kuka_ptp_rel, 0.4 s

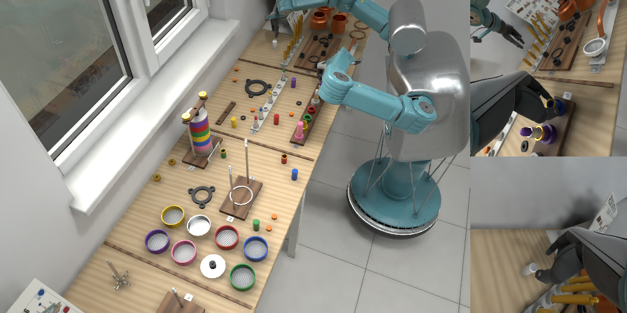R joints 130 40 -116 63 72 -87 91, 699 -441 98, 0 -1 -100, 35 -94 1, 25, tips 15 19 124, 15 74 125, 6 44 74. L joints 129 3 -102 111 69 -55 70, 444 -131 51, 0 -1 -100, -64 77 0, 7, tips 15 -32 124, 15 -64 125, 6 -44 63. Torso joints 108. Base. Camera 541 1281 1177, 15 -63 -76, -98 -17 -5

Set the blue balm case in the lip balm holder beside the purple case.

R: PTP_REL {A1 -3.06, A2 0.50, A3 0.26, A4 1.07, A5 -1.10, A6 1.88, A7 2.93}
R: GRIP(20.0)
R: SET_thumb({thumb_x 0.3, thumb_y 5.8, thumb_z -0.8})
R: SET_index({index_x -0.3, index_y -4.8, index_z -1.0})
L: PTP_REL {A1 0.12, A2 0.03, A3 0.15, A4 -0.01, A5 0.23, A6 -0.08, A7 -0.12}
L: GRIP(0.0)
L: SET_thumb({thumb_x -1.4, thumb_y 15.7, thumb_z 4.7})
L: SET_index({index_x -2.4, index_y -14.7, index_z 5.8})
